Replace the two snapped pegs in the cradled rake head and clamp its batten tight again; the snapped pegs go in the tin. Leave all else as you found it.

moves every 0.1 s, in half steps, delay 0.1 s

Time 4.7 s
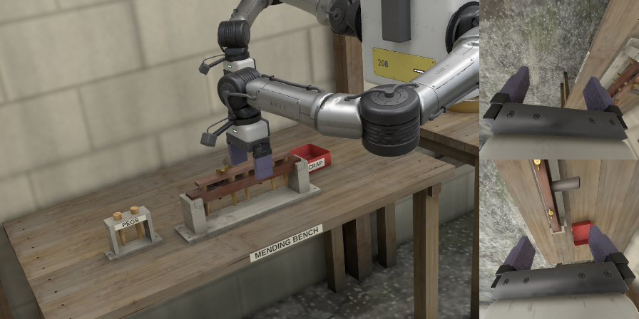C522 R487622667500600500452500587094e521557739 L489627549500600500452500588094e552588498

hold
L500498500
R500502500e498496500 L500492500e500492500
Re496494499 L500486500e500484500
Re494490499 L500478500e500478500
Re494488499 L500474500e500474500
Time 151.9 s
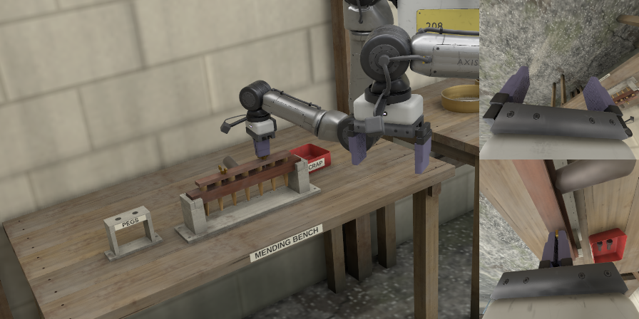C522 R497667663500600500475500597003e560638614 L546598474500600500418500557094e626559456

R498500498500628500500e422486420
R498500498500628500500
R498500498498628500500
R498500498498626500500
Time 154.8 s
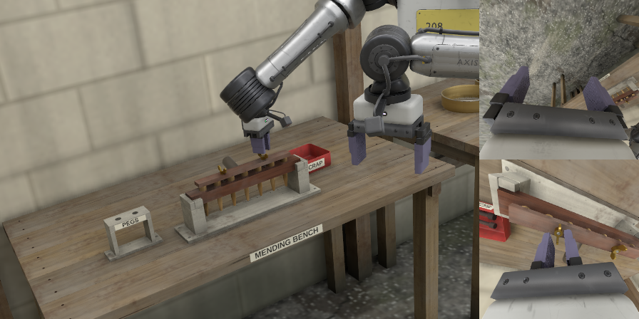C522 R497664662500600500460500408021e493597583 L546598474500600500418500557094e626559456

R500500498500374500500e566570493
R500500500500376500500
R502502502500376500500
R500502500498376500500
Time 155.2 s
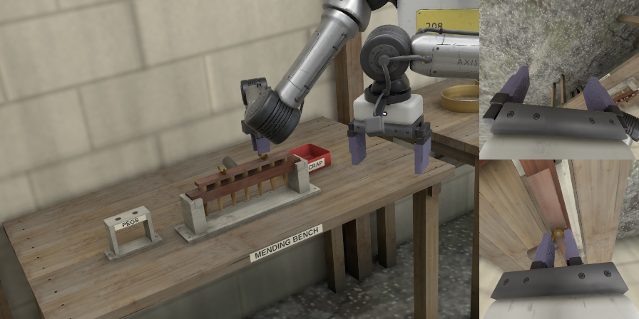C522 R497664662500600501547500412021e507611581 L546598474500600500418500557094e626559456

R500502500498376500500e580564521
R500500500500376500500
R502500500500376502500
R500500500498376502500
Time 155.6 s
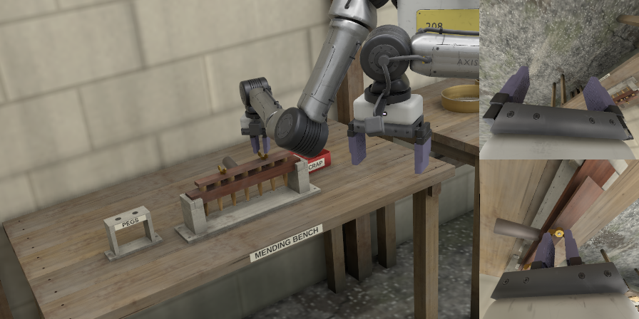C522 R497664662501600500598500481021e523624585 L546598474500600500418500557094e626559456

R500500502500376500500
R500500502500376500500
R500500500500376500500
R500500500498376500500
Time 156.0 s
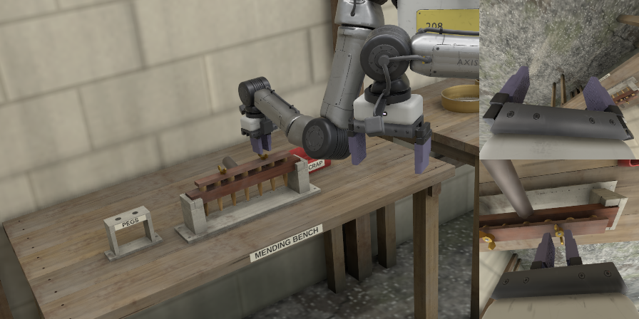C522 R497664662500600500577499564021e539633594 L546598474500600500418500557094e626559456

R500500500498378500500
R500500502498378502500
R500500502500376502500e565506575
R500500502500376502500
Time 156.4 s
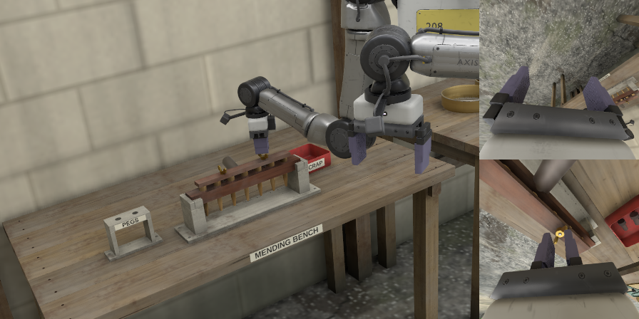C522 R497664662500600500499500600021e555638609 L546598474500600500418500557094e626559456

R498500500500376500500
R500500500498376500500e553488585
R500500502498376500500
R498500500498378502500
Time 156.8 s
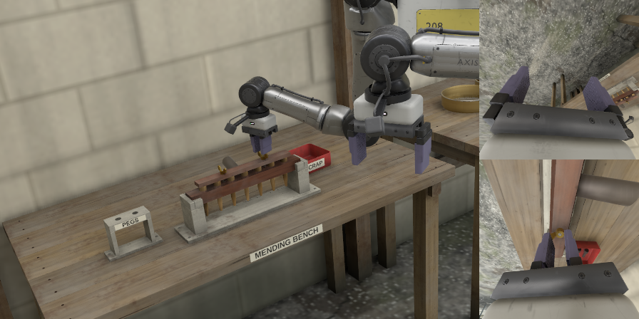C522 R497664662501600500421500562021e567637626 L546598474500600500418500557094e626559456

R498498502500376502500e537470590
R498500502498380502500
R498508500498398500500
R500516500500422500480e515474550
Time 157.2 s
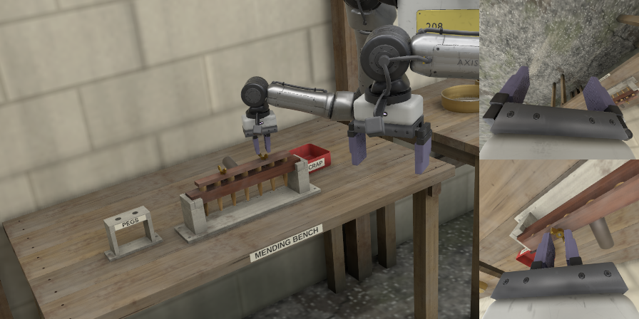C522 R497664662500600500402500478021e576631644 L546598474500600500418500557094e626559456

R500514500500456502500
R500510498
hold
R498502500
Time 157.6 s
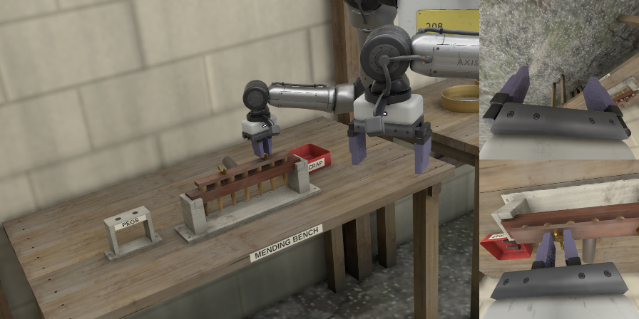C522 R497667662500600500417500445014e578627651 L546598474500600500418500557094e626559456

R500500502500500500500
hold
hold
hold
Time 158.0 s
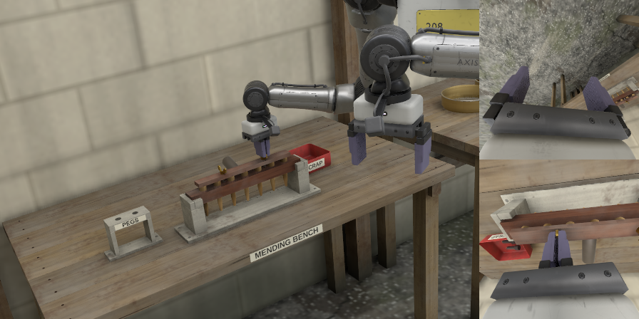C522 R497667662500600500417500445003e578627651 L546598474500600500418500557094e626559456

R498500502500548500500
R498500502500596500500e480534430
R498500500500620500500
R500500500500620500500e467534410
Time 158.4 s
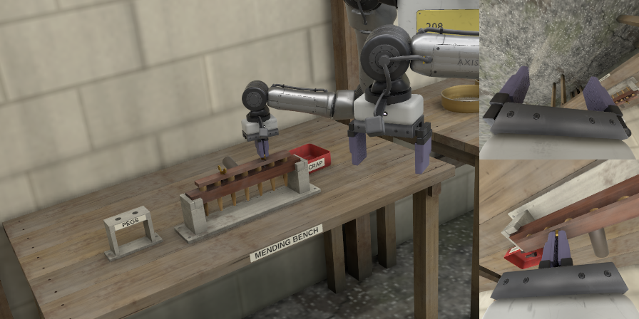C522 R497667662500600500401500484003e576630645 L546598473500600500418500557094e626559456

R500500502500622500500
R500500500500622500500e455524410
R498500500500620500500
R498500500500620500500
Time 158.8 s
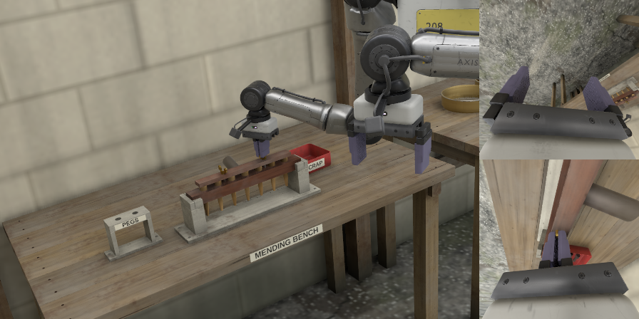C522 R497667662500600500424499565003e569637627 L546598474500600500418500557094e626559456

R498500500500620500500e440506418
R500500498498620500500
R500500498498620500500
R498500498500620500500
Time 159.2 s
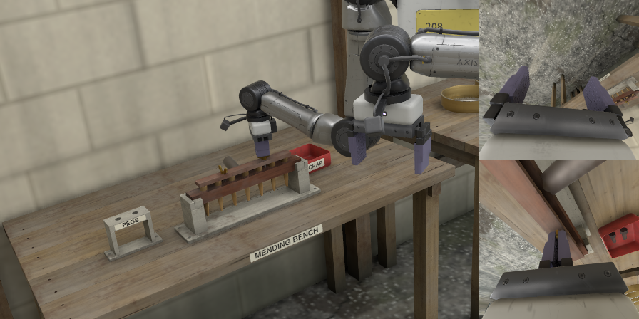C522 R497667663500600500499500600003e557638610 L546598474500600500418500557094e626559456

R498500498500620500500e423480430
R498500498500620500500
R498500498500620500500
R497500496500620500500
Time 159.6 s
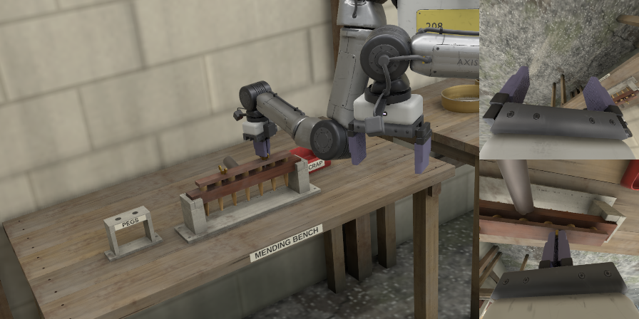C522 R497667663500600501575499566003e542635596 L546598474500600500418500557094e626559456

R497500496498620500500
R495500497498620502500
R495500497500620502500
R495500497500620500500
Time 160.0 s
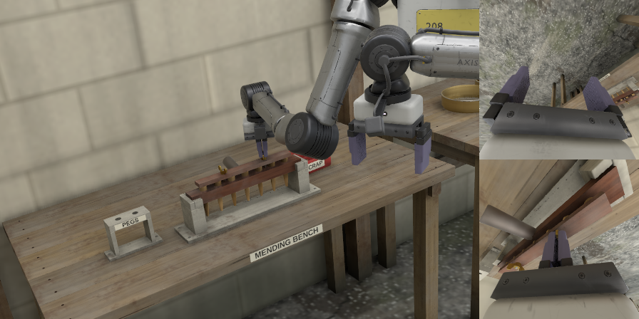C522 R497667663500600500599500486003e527627586 L546598474500600500418500557094e626559456

R496500499500620500500
R496500499500620502500
R494500499500620502500
R494500499500620502500
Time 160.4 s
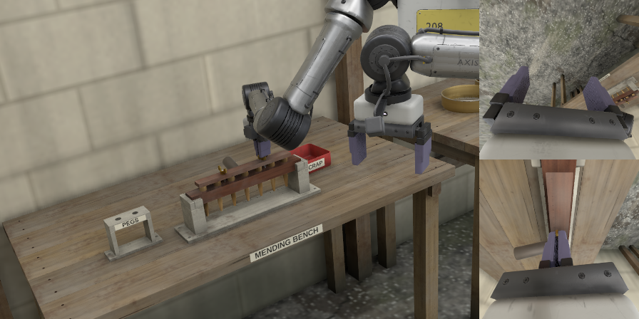C522 R497667662500600500554500416003e510615582 L546598474500600500418500557094e626559456

R494500501500620502500
R494500501500620502500e437434513
R492500501500622502500
R492500503500622502500
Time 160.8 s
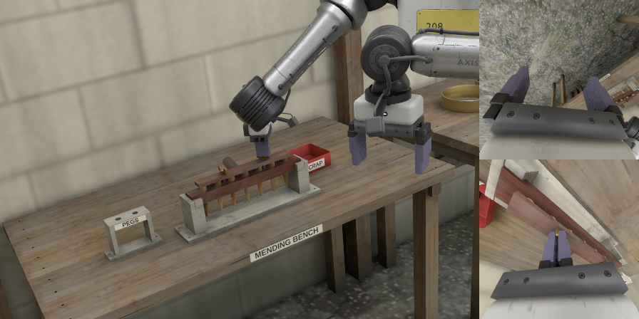C522 R498667662500600500472500404003e496601583 L546598474500600500418500557094e626559456

R492500503500614502500e454438529
R494500503500604502500e464446527
R494500503500590502500
R496500503500574500500
